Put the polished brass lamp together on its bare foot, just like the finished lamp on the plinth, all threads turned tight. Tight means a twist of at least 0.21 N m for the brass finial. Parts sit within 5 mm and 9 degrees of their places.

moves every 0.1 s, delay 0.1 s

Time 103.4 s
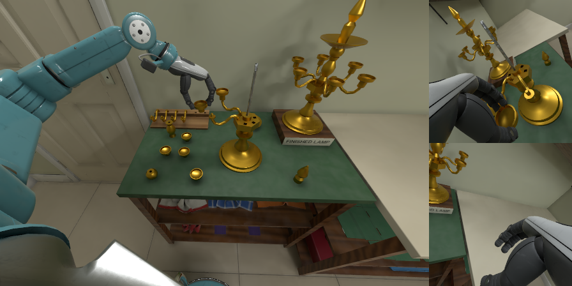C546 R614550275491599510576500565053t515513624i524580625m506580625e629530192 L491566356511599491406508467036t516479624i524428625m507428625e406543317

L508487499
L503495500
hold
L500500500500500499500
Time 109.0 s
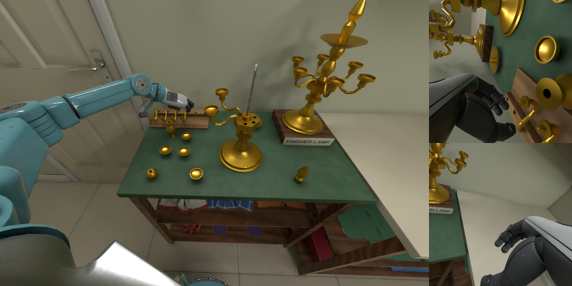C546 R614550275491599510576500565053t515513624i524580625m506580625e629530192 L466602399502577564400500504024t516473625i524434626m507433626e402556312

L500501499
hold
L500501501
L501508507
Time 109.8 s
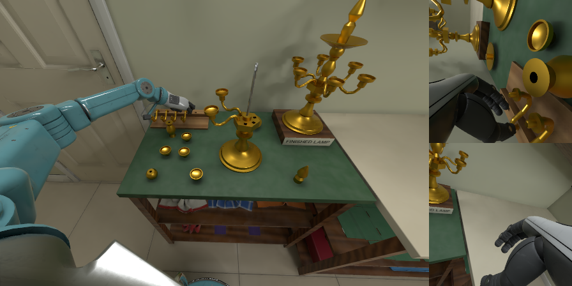C546 R614550275491599510576500565053t515513624i524580625m506580625e629530192 L466608404503577564400501504024t516473625i524434626m507434626e407559314

L500512510t500498500i500502500m500503500
L501507506
hold
hold
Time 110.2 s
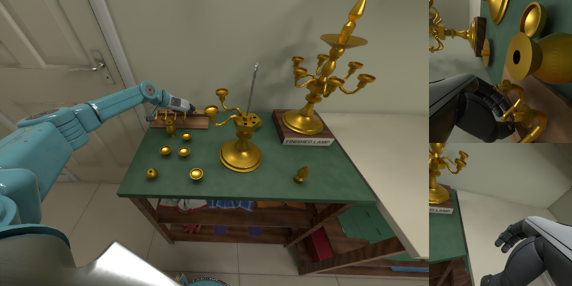C546 R614550275491599510576500565053t515513624i524580625m506580625e629530192 L466612407503577564400501504019t516470625i524436626m507437626e411563316

Lt500497500i500504500m500503500
Lt500495500i500506500m500506500
Lt499495500i500506500
Lt499495500i500506500m500506500
Lt500495500i500506500m500506500
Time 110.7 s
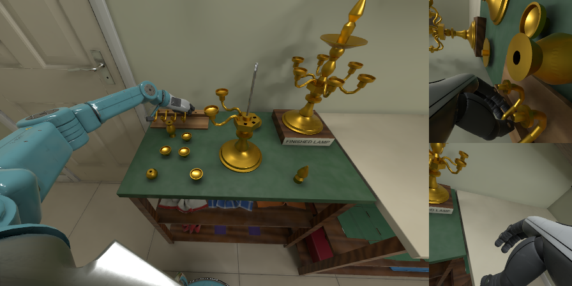C546 R614550275491599510576500565053t515513624i524580625m506580625e629530192 L466612407503577564400500504010t515466625i524441626m507442626e411563316

Li500507500m500506500
Lt500496498i499502498m499502498
Lt501490497i498503498m499504497
Lt501485494i498504497m499505496
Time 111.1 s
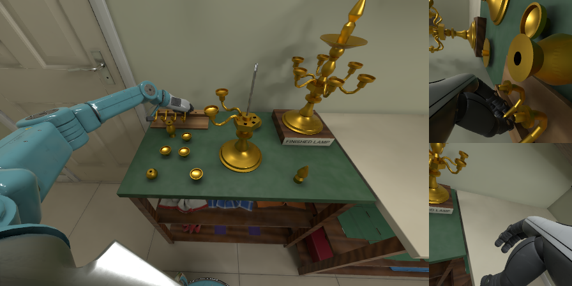C546 R614550275491599510576500565053t515513624i524580625m506580625e629530192 L466612407503577564400500504004t515465625i524447626m507445626e411562316

hold
Lt501486495i499506498m499507497
Lt501487496
hold
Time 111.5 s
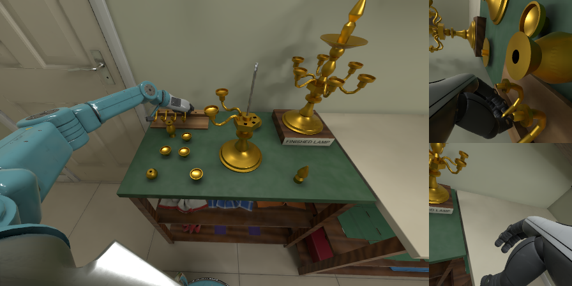C546 R614550275491599510576500565053t515513624i524580625m506580625e629530192 L466613407503577564400500504002t515463624i523446625m506444625e411563316

hold
hold
L500490500
L500481500
L500472499
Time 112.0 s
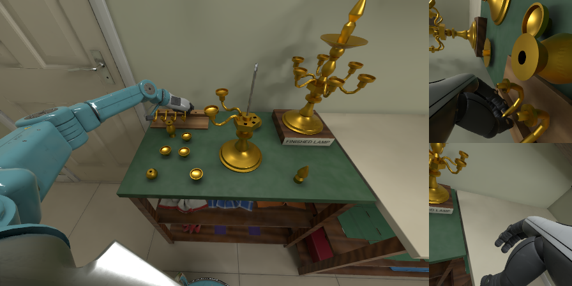C546 R614550275491599510576500565053t515513624i524580625m506580625e629530192 L466610407503577564400501504002t515463624i523447625m506445625e411562316

L501469496499501499500
L504464487498502498500
L509460477496503497500t500487496i499505498m500507497e483481494
L512458469496504497500e481480492
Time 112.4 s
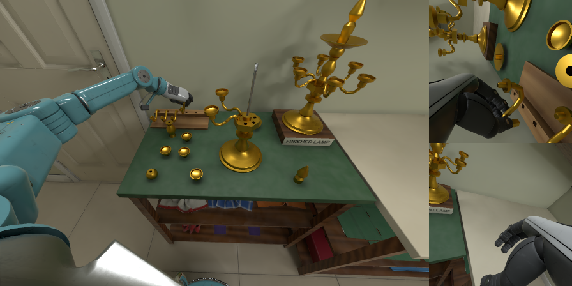C546 R614550275491599510576500565053t515513624i524580625m506580625e629530191 L468597403506578563400502506002t515463624i524447625m506445625e408557316

L515459466496504497500
L517460464496504496500
L518460464495504496500
L520461463495504496500
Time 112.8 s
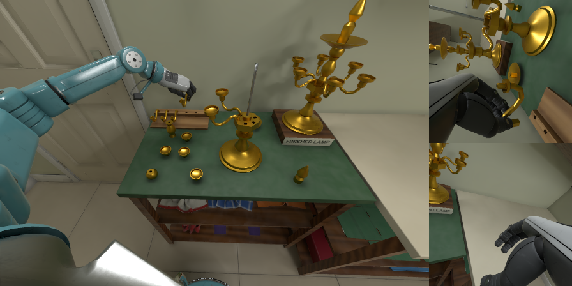C546 R614550275491599510576500565053t515513624i524580625m506580625e629530192 L474580389513580558401507511002t515463624i524447625m506445625e400550312

L522463463495504497500
L524464463496504497500
L526466463496504497500
L528468462495504496500e503489503
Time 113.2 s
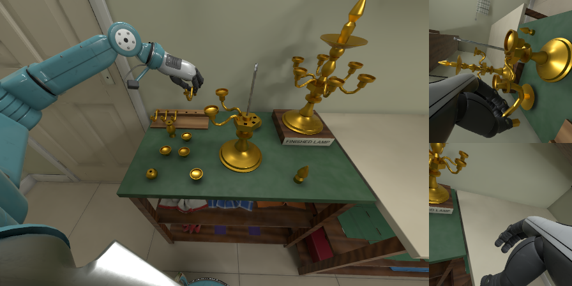C546 R614550275491599510576500565053t515513624i524580625m506580625e629530192 L484565373519583553402512516002t515463625i524447625m506445625e398545311

L531471462495504496500
L534476462495504497500
L537483463495504497500t499487495
L540493464495504496500
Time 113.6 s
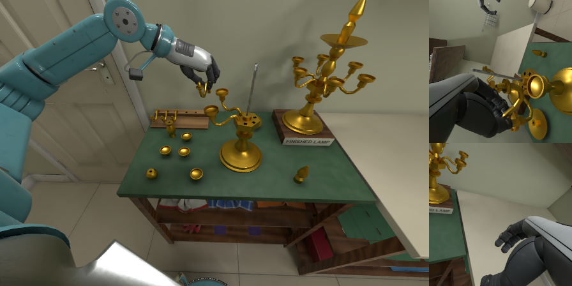C546 R614550275491599510576500565053t515513624i524580625m506580625e629530192 L497554357526585546404518520002t515463624i524447625m506445625e401542314

L541504466494504496500
L539518469494505496500
L535527473495505497500e515509508
L526527479496504497500
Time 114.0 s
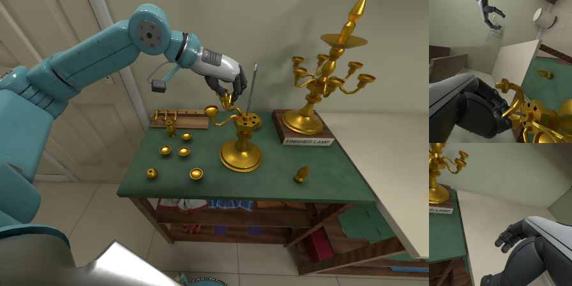C546 R614550275491599510576500565053t515513624i524580625m506580625e629530192 L514557343532587537406525524002t514463624i524447625m506444626e409543319

L518521486497502498500
L509512493498501499500
hold
hold
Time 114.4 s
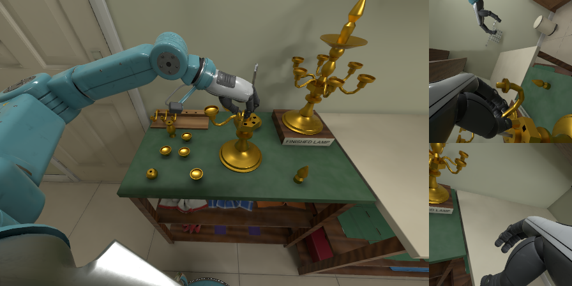C546 R614551275491599510576500565053t515513624i524580625m506580625e629530192 L521565338535588533407528526002t514463624i524447625m506444626e413546320

L499500500
hold
L500501501500500498500
L500502503500500495500
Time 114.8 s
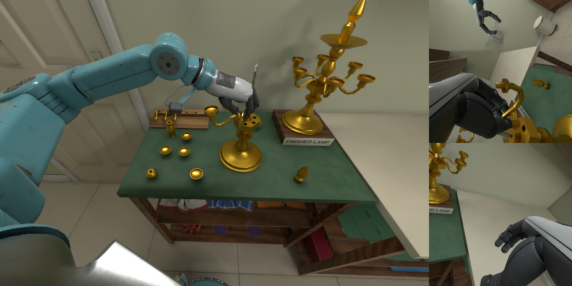C546 R614551275491599510576500565053t515513624i524580625m506580625e629530192 L520565338536587533407528526002t514463624i524447625m506444626e413547320

L500504504500500493500
L500505505500499492500
L500506504500499493500
L500506502500500495500
